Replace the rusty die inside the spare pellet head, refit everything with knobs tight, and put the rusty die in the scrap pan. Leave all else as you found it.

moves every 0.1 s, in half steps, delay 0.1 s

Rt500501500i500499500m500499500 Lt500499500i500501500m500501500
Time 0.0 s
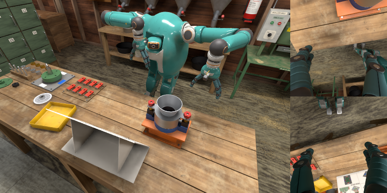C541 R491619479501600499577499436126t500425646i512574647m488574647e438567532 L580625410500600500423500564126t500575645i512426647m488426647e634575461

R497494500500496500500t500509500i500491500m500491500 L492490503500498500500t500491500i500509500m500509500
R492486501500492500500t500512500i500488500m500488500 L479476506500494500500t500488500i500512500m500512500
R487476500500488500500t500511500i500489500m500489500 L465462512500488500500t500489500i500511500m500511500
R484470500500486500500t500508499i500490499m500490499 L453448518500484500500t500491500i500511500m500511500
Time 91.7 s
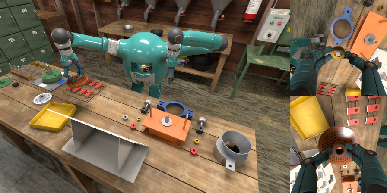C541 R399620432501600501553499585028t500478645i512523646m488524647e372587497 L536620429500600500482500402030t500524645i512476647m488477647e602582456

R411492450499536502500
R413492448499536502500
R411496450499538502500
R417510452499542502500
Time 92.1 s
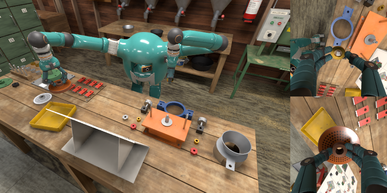C541 R378620421501600501575499566028t500478645i512523646m488524647e375588492 L536620429500600500482500402030t500524645i512476647m488477647e602582456

R425526456499542502500
R441552465499526504500
R458572475
R478582486499500502500e490532496
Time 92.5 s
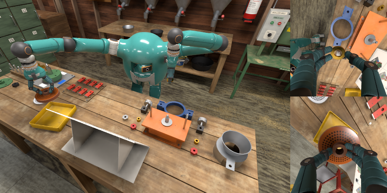C541 R362631412500600501589500546028t500478645i512523646m488524647e381592482 L536620429500600500482500402030t500524645i512476647m488477647e602582456

R491578495e482526508
R500566500
R504552501
R504538501
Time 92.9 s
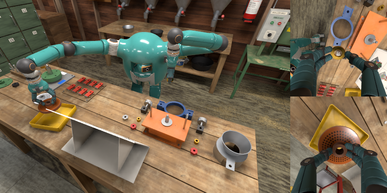C541 R360649411500600500589500547028t500478645i512523646m488524647e378599483 L536620429500600500482500402030t500524645i512476647m488477647e602582456

R502524501
R502508501
Rt500528487i500477490m500475490
hold
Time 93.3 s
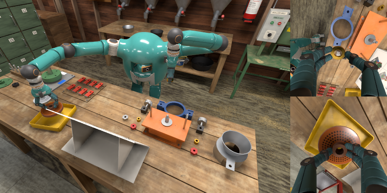C541 R360655411500600500588500547028t500478645i512523646m488524647e376603484 L536620429500600500482500402030t500524645i512476647m488477647e602582456

hold
R498500493
R495512488
R495526490
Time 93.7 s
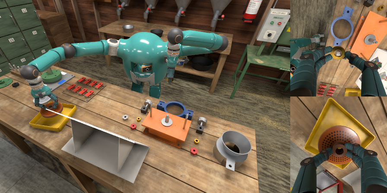C541 R360656410500600500588500547028t500478645i512523646m488524647e376603483 L536620429500600500482500402030t500524645i512476647m488477647e602582456

R498532496
R500532500
R502528501
R502522501
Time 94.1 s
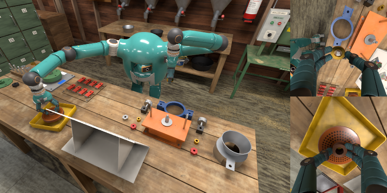C541 R359664409500600500588500547028t500478645i512523646m488524647e377607481 L536620429500600500482500402030t500524645i512476647m488477647e602582456

R502518501
R502510501
R502504501
R502498501
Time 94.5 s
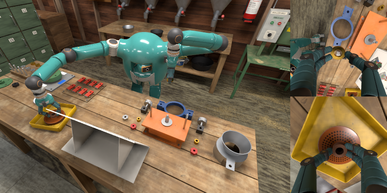C541 R359670409500600500588500547028t500478645i512523646m488524647e376610481 L536620429500600500482500402030t500524645i512476647m488477647e602582456

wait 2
R502500501t500515495i500488496m500487496
Rt500500499i500499500m500499500
Rt500498500i500501500m500501500
Rt500498500i500503500m500503500
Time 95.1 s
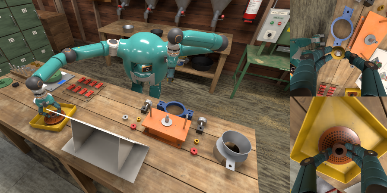C541 R359671409500600500588500547030t500476646i512523646m488524647e376611481 L536620429500600500482500402030t500524645i512476647m488477647e602582456

R500498500500502500500t500498500i500504500m500504500
R499496502t500492500i500508500m500508500
R499480502500504500500t500491500i500508500
R499462502500506500500t500493500i500506500
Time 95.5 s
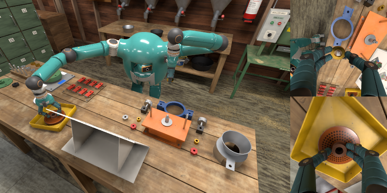C541 R359670409500600500589500546036t500473646i512526646m488527647e376610481 L536620429500600500482500402030t500524645i512476647m488477647e602582456

R496442505500508500500e503468500
R490428515500512500500t500499500i500501500
R474430539500516500500
R460444561502518501500
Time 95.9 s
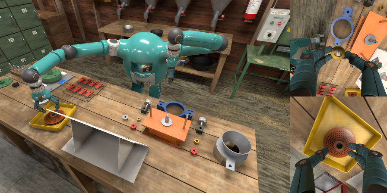C541 R359661409500600500591500541050t500466646i512533646m488533647e376604483 L536620429500600500482500402030t500524645i512476647m488477647e602582456

R450464576500518500500
R446480583500514500500
R444486586501514498500 Lt500491497m500509497
R445486585501514498500
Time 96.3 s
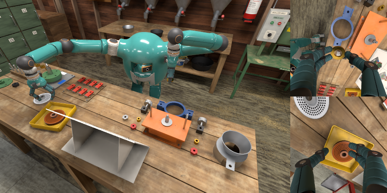C541 R348650426500600499596501528050t500466646i512533646m488533647e368600498 L536620429500600500482500402030t500524645i512476647m488477647e602582456

R445486585500514500500
R444488583500516500500
R440502578501516498500
R438518565501516498500
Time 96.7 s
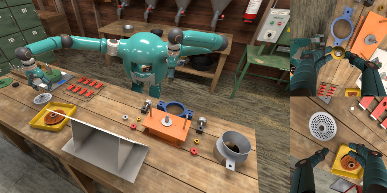C541 R336647445500600499599500516050t500466646i512533646m488533647e362598514 L536620429500600500482500402030t500525645i512477647m488478646e602582456

R445540539
R453558515
R466560497e501510477
R475550489
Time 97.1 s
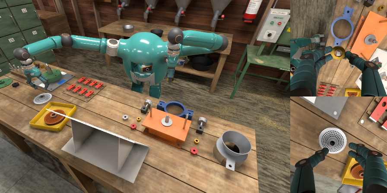C541 R325653455501600500600499509050t500466646i512533646m488533647e361600519 L536620429500600500482500402030t500525645i512477647m488478646e602582456

R484536488
R489528491
R494514495
hold
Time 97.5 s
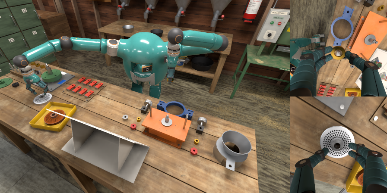C541 R319664453501600500600499510050t500466646i512533646m488533647e362603514 L536620429500600500482500402030t500525645i512477647m488478646e602582456

hold
hold
hold
R497510500
R493520499
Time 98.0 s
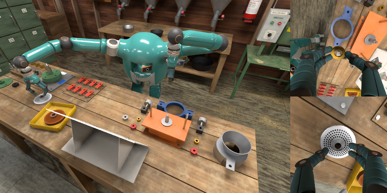C541 R319664452500600500600500510050t500466646i512533646m488533647e362603513 L536620429500600500482500402030t500525645i512477647m488478646e602582456

R496526499
R498526499
R500522500
R500516500
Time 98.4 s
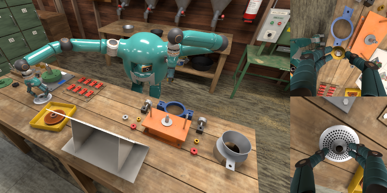C541 R318670452501600500600499510050t500466646i512533646m488533647e362605512 L536620429500600500482500402030t500525645i512477647m488478646e602582456

R500508500
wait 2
Rt500505500i500496500m500496500
Ri500495500m500495500
Rt500506500m500495500
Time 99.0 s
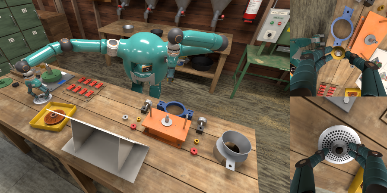C541 R318672452500600500600500510049t500466646i512533646m488533647e361605512 L536620429500600500482500402030t500525645i512477647m488478646e602582456

Rt500506500i500495500m500495500
Rt500506500i500495500m500495500
Rt500506500i500495500m500495500
Rt500506500i500495500m500495500
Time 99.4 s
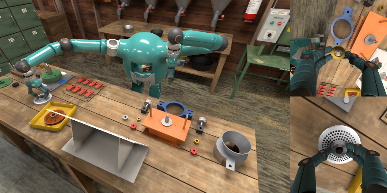C541 R318671452500600500600500510036t500474646i512527646m488527647e361605512 L536620429500600500482500402030t500525645i512477647m488478646e602582456

Rt500501500i500501500m500498500
Rt500512496i500492498m500491498
Rt500523490i500484494m500483494
R500498500t500531485i500476492m500476491
R500482500t500529486i500478492
R500458500t500529486i500477492
R504426501499502502500m500476491
